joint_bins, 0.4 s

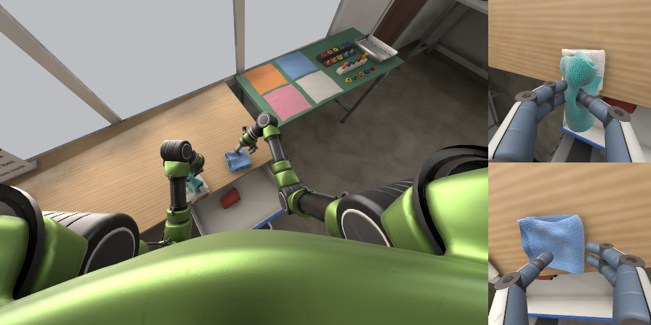R joints -9 12 86 51 -101 91, 507 -45 869, -5 16 -99, 29 -94 -17, 50, tips 0 -34 146, 12 33 147, -12 33 147. L joints -6 -11 133 14 -112 127, 353 219 962, -15 39 -91, 39 -83 -41, 8, tips 0 15 144, 12 -10 146, -12 -11 146. Torso joints 680. Base. Head -5 66. Camera 92 -5 1663, 40 -4 -91, -9 -100 0

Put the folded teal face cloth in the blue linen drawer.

128 128 128 128 128 128 100 128 128 128 128 128 128 128 128 128 96 97 150 126 138 155 0 128 128 128 128 128 128 128 128 128 128 128 128 128 128 128
